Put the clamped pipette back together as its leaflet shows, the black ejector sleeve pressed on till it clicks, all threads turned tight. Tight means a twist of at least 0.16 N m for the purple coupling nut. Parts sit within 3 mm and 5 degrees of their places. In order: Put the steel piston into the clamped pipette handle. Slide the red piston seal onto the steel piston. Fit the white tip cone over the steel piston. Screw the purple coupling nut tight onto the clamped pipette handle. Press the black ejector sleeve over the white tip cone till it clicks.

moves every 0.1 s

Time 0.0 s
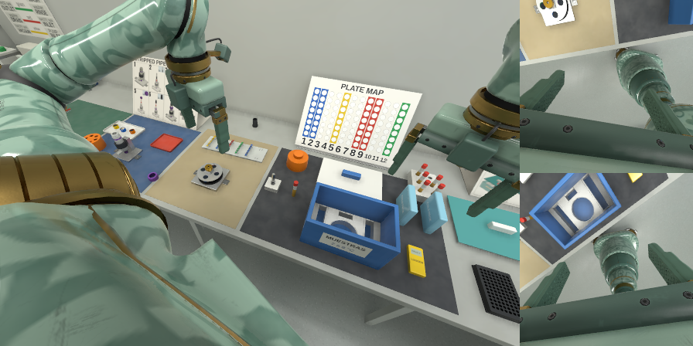C547 R571570303499600499571500429110e599513236 L473569340500600501570500429110e406542331 E545547

hold
hold
L500500501
L500500503499499499500
L500500505499498498500
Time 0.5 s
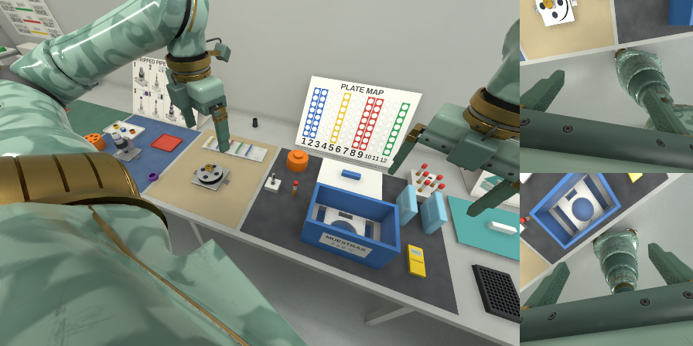C547 R571570303499600499571500429110e599513237 L473569341501600500571499430110e406542331 E545547

R500499499 L501501507499498498500
L501502508498498498500e501508500
L502502510498497497500e502511501
L503503513498497496500e503510501
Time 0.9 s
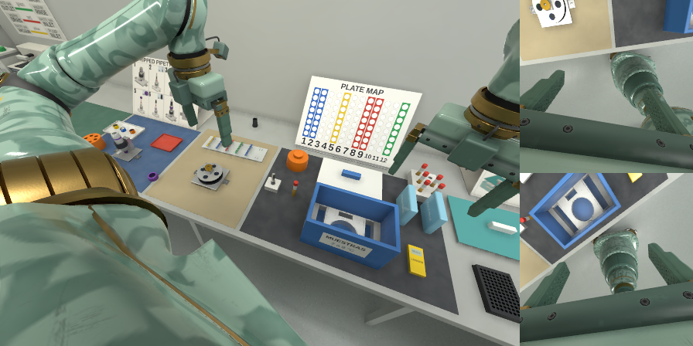C547 R571569303499600499571500429110e599513236 L473570345505600497574494432110e406545331 E545547

L503504515497497496500e502510501
L504505515496497496500e505513503
L506506516497497496500e507513504
L509507517497498496500e508511505
